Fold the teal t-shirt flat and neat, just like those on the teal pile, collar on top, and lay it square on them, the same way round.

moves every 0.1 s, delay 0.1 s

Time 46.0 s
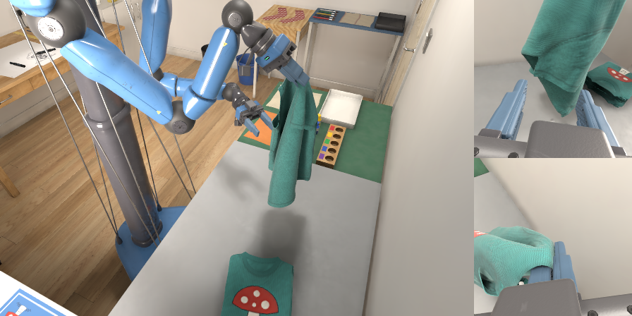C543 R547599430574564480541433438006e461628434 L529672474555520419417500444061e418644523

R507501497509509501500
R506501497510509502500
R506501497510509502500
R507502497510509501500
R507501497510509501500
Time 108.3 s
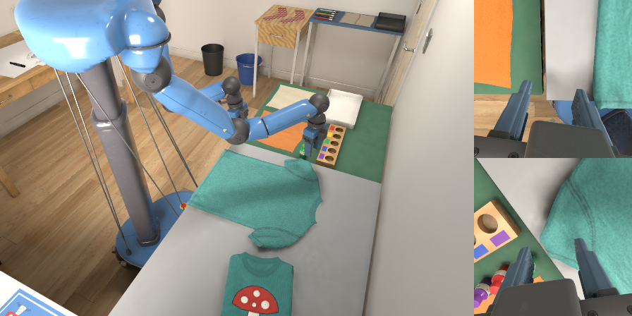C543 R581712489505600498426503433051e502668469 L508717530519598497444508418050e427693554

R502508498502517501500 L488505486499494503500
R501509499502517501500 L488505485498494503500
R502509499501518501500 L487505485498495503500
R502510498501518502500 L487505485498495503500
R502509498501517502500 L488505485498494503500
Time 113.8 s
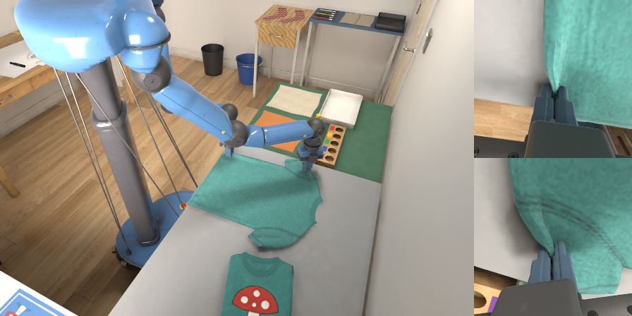C543 R578736487500600500401500483006e501670467 L494736511500600500460500408006e427693552

hold
hold
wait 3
R500498499500497500500 L500500500
R499493499500494500500 L499498500
R499488498500490499500 L499494499499500499500
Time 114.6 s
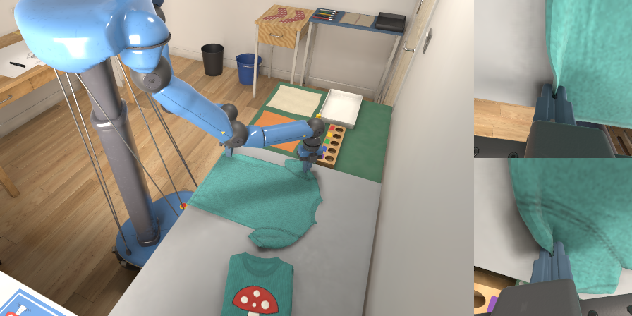C543 R578736487501600500402501481003e500670467 L494736511500600500460500409004e427693552

R499484498500487498500 L499491498498500498500
R497483496500486497500 L499491498498500498500
R497484494500486497500 L498491497499500498500
R497485493499486498500 L498491496499499498500
R497486492499486498500 L498492496
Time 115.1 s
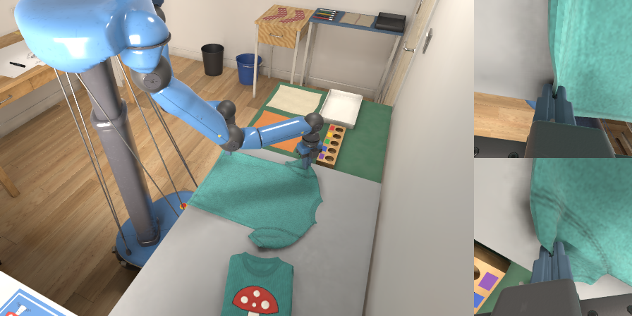C543 R577728485505600501409504459003e497674465 L494732510503600498460499409004e426693552

R496487490499485499500 L498493495499500499500
R495487489499485499500 L498493494
R494488488499486498500 L497493494499500499500
R494489487499486498500 L497494493498500498500
R494490486499486499500 L496495493
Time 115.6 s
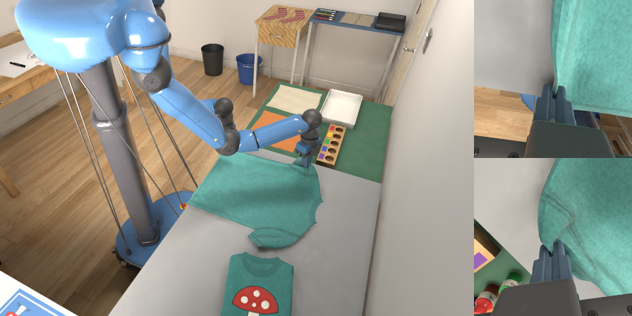C543 R574721480508600501424506436003e493677463 L493728507506600496460499408004e426693552

R493492486499486499500 L496495493
R494492485499486499500 L497495492499500499500
R493493484498486499500 L497496491
R492495483498486499500 L496497491
R492496483498486500500 L496497491
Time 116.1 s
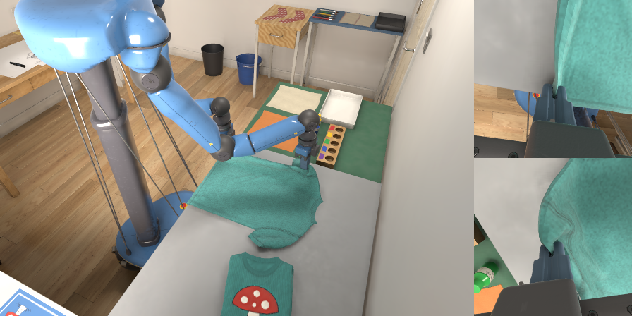C543 R571716471510599501444506417003e489680459 L491725503508600494460498408004e426693552

R493498483499486500500 L495499492
R493500483499486500500 L496500492
R492500484498485500500 L496500492
R492501484498486500500 L496500492
R494501487499489500500 L497500493
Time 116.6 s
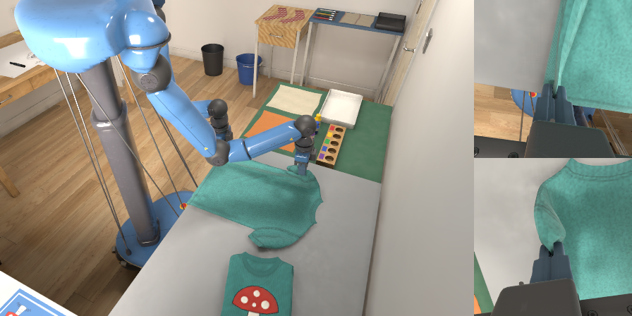C543 R566715462510599501469504405003e485683455 L489725498508600494460498408004e427693550

R496501490499492500500 L498500495
L499500497
R500500499
hold
R500500500
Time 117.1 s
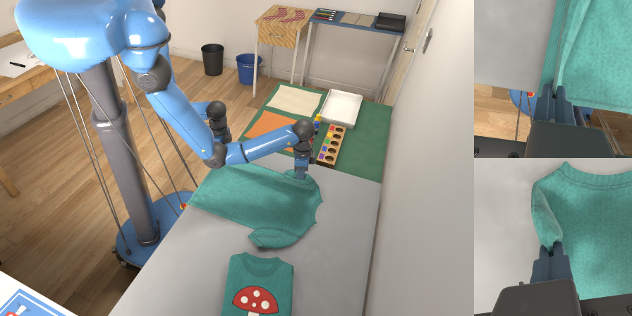C543 R565716457510599501481503402003e483683453 L488725495508600494460498408004e427693550

hold
R500500500500499500500
hold
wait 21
R500499501 L500500502 B499499500
R501499503 L501500504 B498497500
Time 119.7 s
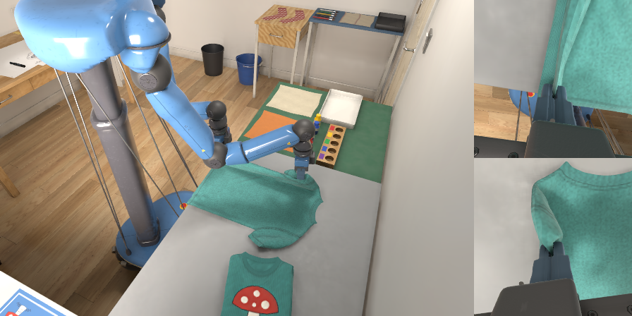C543 R565716457510600501482503402003e483683453 L488725495508600494460498408004e427693550

R502500506 L502499506 B497495500
R503500508 L503499507 B495493500
R505499509 L504500509 B493491500
R505499510 L505500511 B493490500
R505499512 L505499512 B492489500
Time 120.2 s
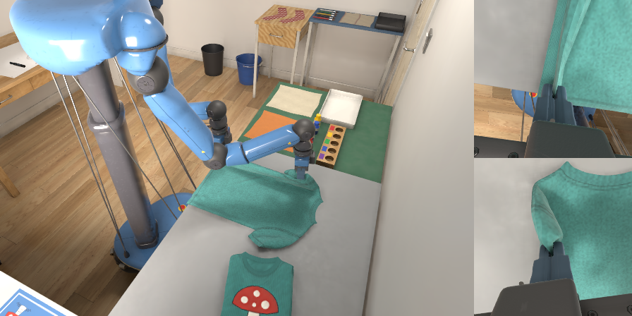C543 R565716458510600501481503402003e483683451 L488725496508600494460497408004e425693547

R506500513 L505500513 B492488500
R506500513 L505500513 B492488500
R506499513 L506500513 B492489500
R506499513 L506500512 B492490500
R504500511 L505500512 B493490500
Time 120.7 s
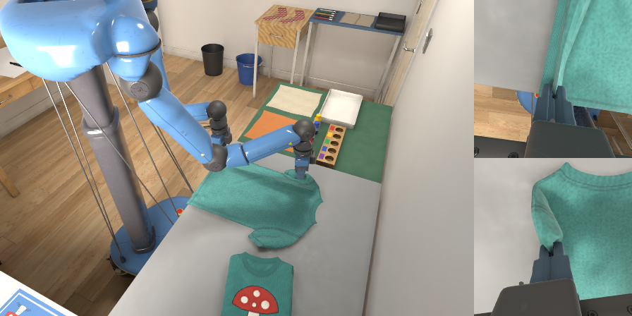C543 R565716458510600501481503402003e483681447 L488725496508600494460498408004e421693542

R504500510 L504499510 B494491500
R504500508 L503499508 B495493500
R503499505 L502500506 B496495500
R501499503 B498497500
R500500502 L500500501
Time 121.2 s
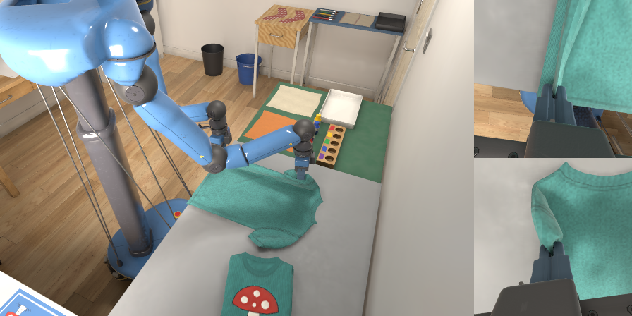C543 R565716457510599501481503402003e483679444 L488725495508600494460498408004e418693538

hold
hold
hold
hold
hold
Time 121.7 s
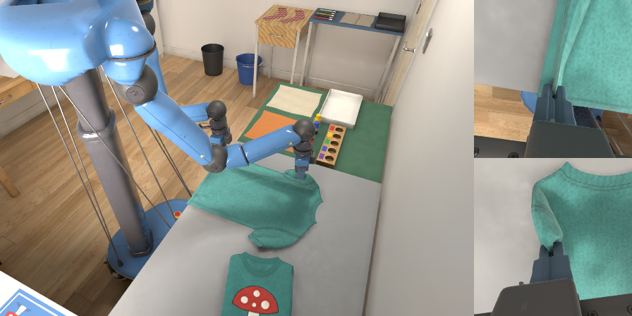C543 R565716458510600501482503402003e483679444 L488725496508600494460498408004e418693537

hold
R498501497500497500500 L499500498
R496503493499493500500 L498501496
R494505488499490501500 L496502494501500501500
R493506485499487501500 L495502493
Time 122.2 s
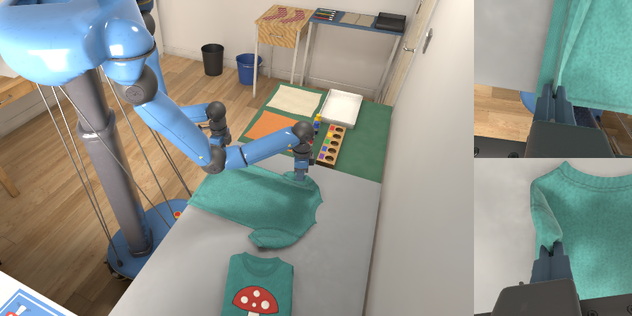C543 R564717455510600501489502401003e482680443 L487725494508600494460498408004e418693537

R493507486498486501500 L496503493501500501500
R493508487498486501500 L497504493
R494509488499486502500 L497504494500500502500
R495510489499485502500 L497504495501500502500
R496511490499485502500 L498505495501500502500
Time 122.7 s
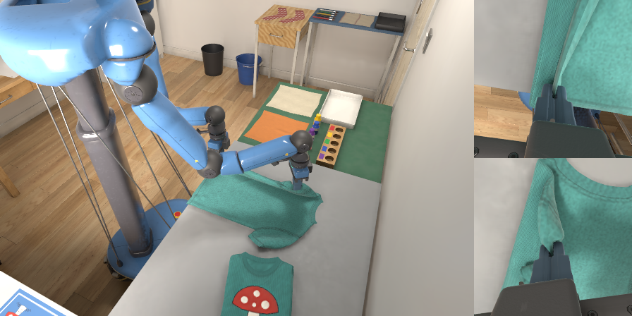C543 R560721448506600501515500401003e479682440 L485727491505600496460498408004e419693536

R496512491499486502500 L498506495501500502500
R497512493499486502500 L498506497
R498513495499486502500 L498506498501500501500
R498513496499486501500 L498506498502500502500
R499513496499486501500 L499506498502500502500
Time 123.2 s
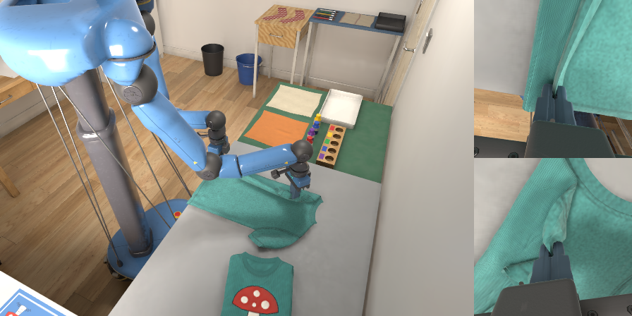C543 R558729444502600501542500409003e478682439 L484731489502600498460499408004e420693535

R499510497499489501500 L500505499
R500507499500492501500 L500503500501500501500
R500504500
hold
hold
